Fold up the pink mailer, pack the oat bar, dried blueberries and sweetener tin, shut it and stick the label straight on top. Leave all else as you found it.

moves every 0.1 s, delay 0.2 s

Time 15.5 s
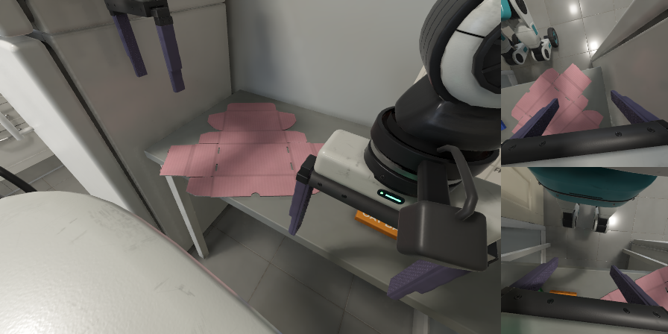C545 R533573280500600500419500558128e599516246 L448548366500600500419500558128e404498308 E537545

hold
R500498500 L500498500
R500492500e500492500 L500492500e500492500
R500484500e500484500 L500484500e500483500
R500478500e500478500 L500478500e500478500
R500474500e499476500 L500474500e501476500
R500474500e500476500 L500474500e501476500
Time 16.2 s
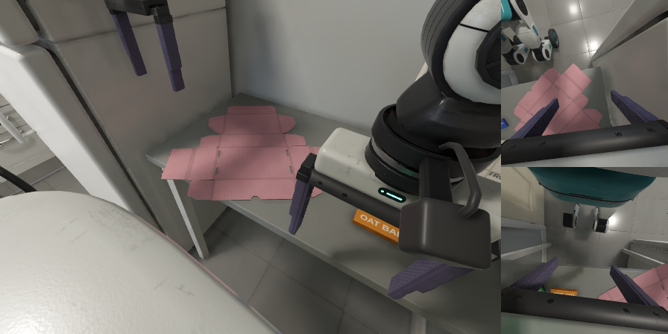C545 R533573280500600500419500558128e599516246 L448548366500600500419500558128e404497307 E537545

R500477500e500477500 L500477500e500478500
R500479500e500478500 L500479500e500479500
R500479500e500479500 L500480500e500479500
R500478500e500479500 L500479500e500479500
R500479500e500479500 L500479500e500479500
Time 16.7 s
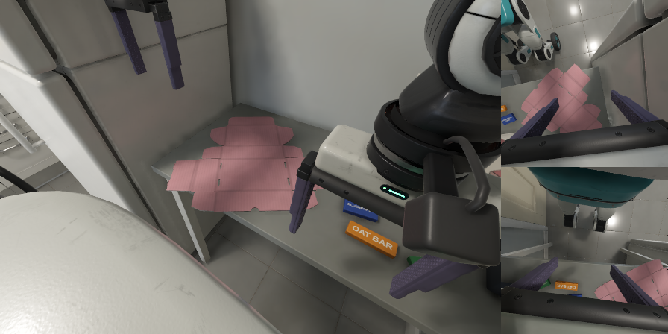C545 R533572280500600500419500558128e599515246 L448547366500600500419500558128e404497307 E537545

R500484500e501481500 L500483500e499481500
R500491500e501487500 L500490500e498487500
hold
hold
L500500500
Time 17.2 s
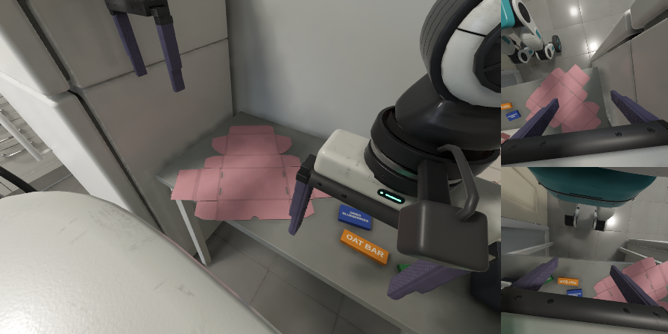C545 R533574280500600500419500558128e599516246 L448548366500600500419500558128e404498308 E537545

hold
hold
B497500497
B488500488
B475501476
R500499498 L500498498 B462501463
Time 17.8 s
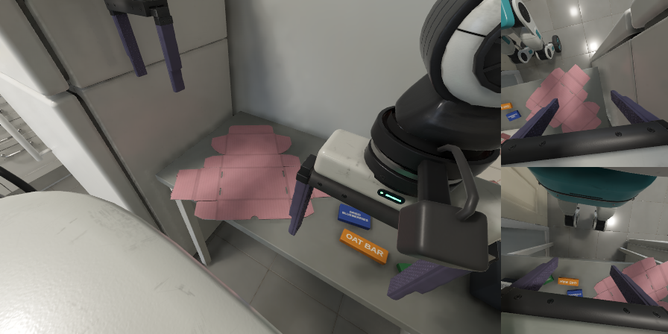C545 R533573280500600500419500558128e599516246 L448548366500600500419500558128e403497307 E537545

L500499499 B452502453
B444503445
L500500500 B439503441
B438503438
B439503439
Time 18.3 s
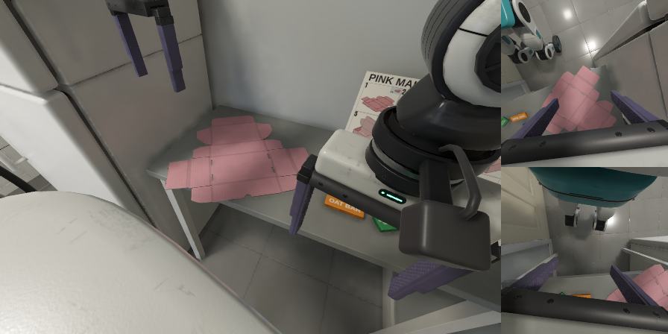C545 R533573280500600500419500558128e599516246 L448548366500600500419500558128e404497308 E537545

B442504443
B449503450
B458502458
B469501469
B481500481
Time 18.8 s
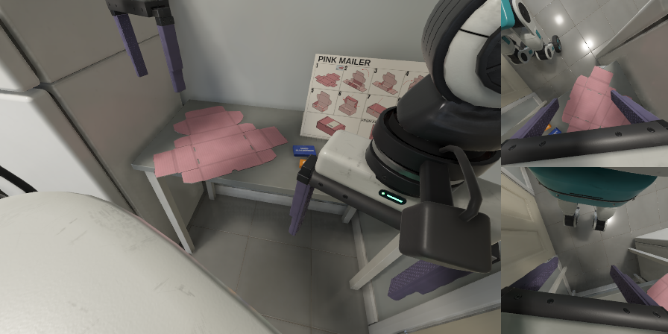C545 R533573280500600500419500558128e600516246 L448548366500600500419500558128e404497308 E537545

L499501501
L499501501
hold
R499500500
hold
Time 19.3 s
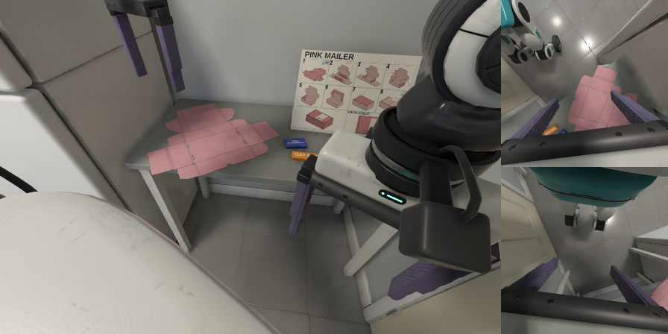C545 R533573280500600500419500558128e599516246 L448548366500600500419500558128e404498307 E537545

hold
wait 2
R500500501501500501500
R499502505502500502500
R499503510504499503500
R498504514506499505500
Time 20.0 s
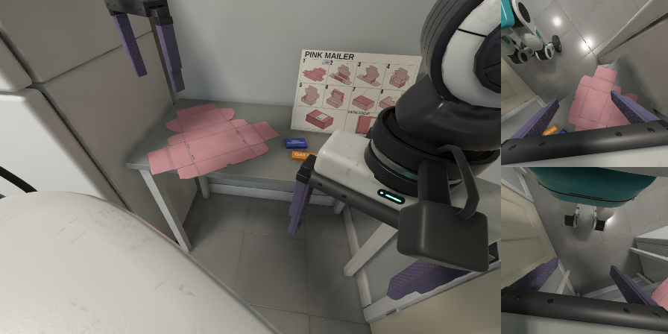C545 R533573281499600501419499558128e600516246 L448548366500600500419500558128e404498308 E537545

R498505518508499506500
R499505523510499507500
R499504527513499508500
R500503531515498509500
R502502533517498509500e517526486
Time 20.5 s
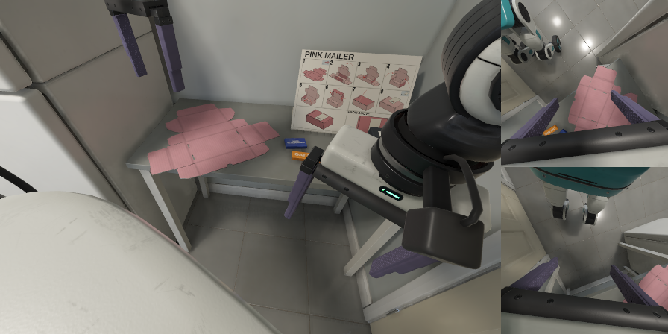C545 R532576290488598515419482555128e605522243 L448548366500600500419500558128e404498308 E537545

R505500536520498509500
R508496537522498508500
R512493537524497507500
R515489536527496505500e516531473
R518485534529496502500e514533472
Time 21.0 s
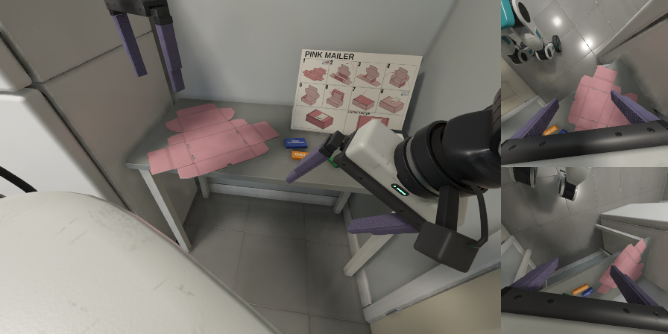C545 R534575309471584546422451539128e614536233 L448548366500600500419500558128e404498308 E537545

R519480530531494499500
R519473526534492494500
R516465522537490488500
R509460517540488481500
R501454512542486474500
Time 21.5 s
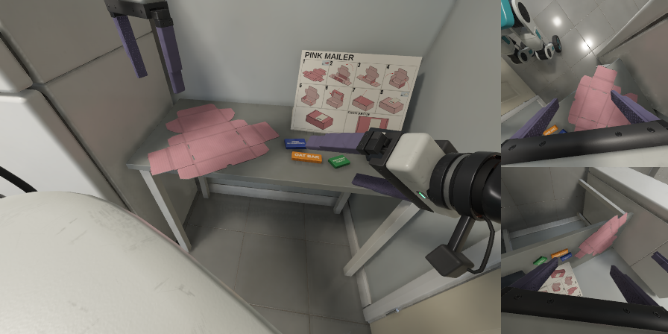C545 R543565326463546581419442496128e620551218 L448549366500600500419500558128e403498308 E537545

R491450505545485468500
R481450499547485463500
R473454493547486460500
R466460487547487459500
R462468482548487458500
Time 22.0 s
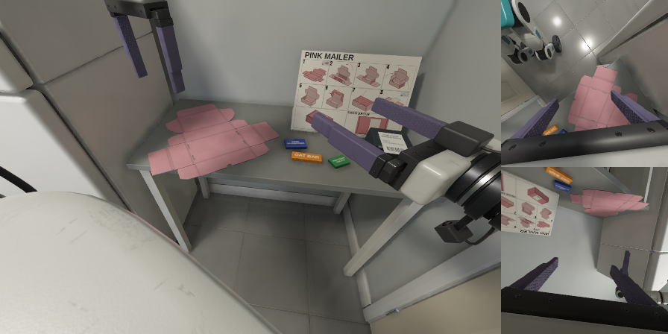C545 R539540329448497586415518450128e621554215 L448549366500600500419500558128e403498308 E537545

R460477477549488458500
R459487472549488459500e496493515
R461497469549487460500
R464507468550486460500
R469520468550485460500e496486514
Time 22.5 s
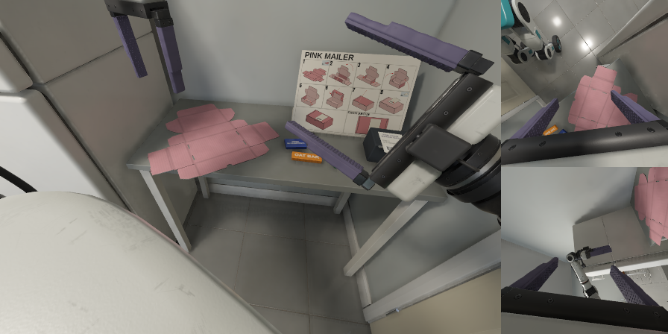C545 R518526317419480555473596496128e619551222 L448548366500600500419500558128e404498308 E537545

R476530469549484461500e497482512
R486537471547482462500e497479511
R496544475545479462500e497478510
R507548480542477463500e496476510
R518549484538476464500
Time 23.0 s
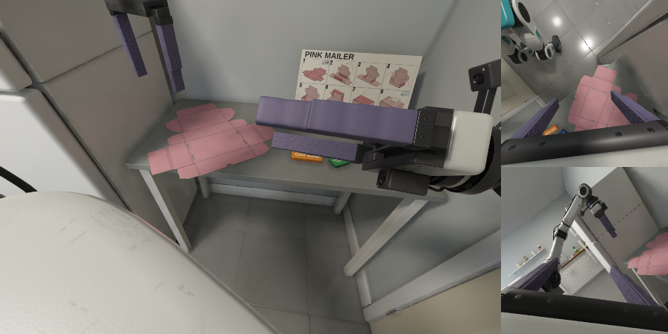C545 R506541300403511519522557579128e617541228 L448548366500600500419500558128e404497308 E537545

R528547488534476464500
R537543493530475465500e496475505
R543538496525474467500e495474505
R548531499521475468500
R551524501517477470500
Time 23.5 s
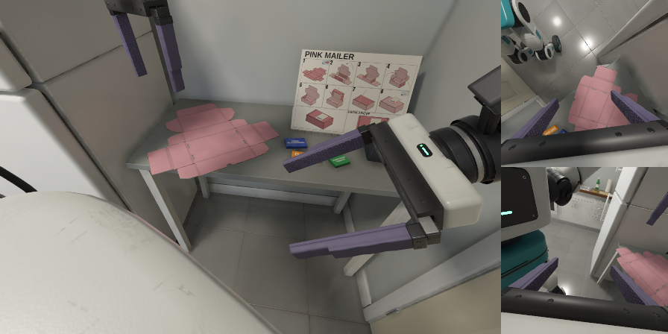C545 R520566294423564503491485598128e615529231 L448548366500600500419500558128e404497308 E537545

R553517502513478472500
R552511502509480474500
R549506501507482476500
R545501501505484478500
R540498501503486481500
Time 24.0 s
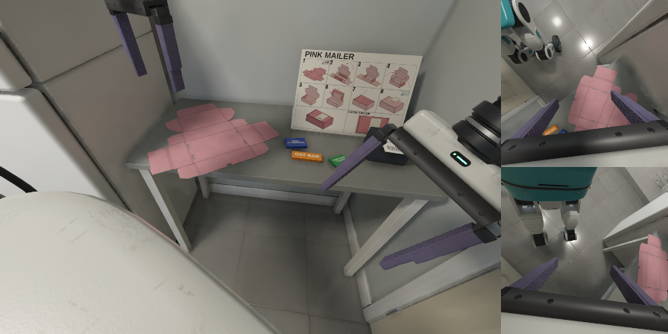C545 R548576295464593500442477578128e613520232 L448548366500600500419500558128e404497307 E537545

R535496501501489484500
R530495500500491487500
R523495500500493489500
R516495500500495492500
R510497500500497495500
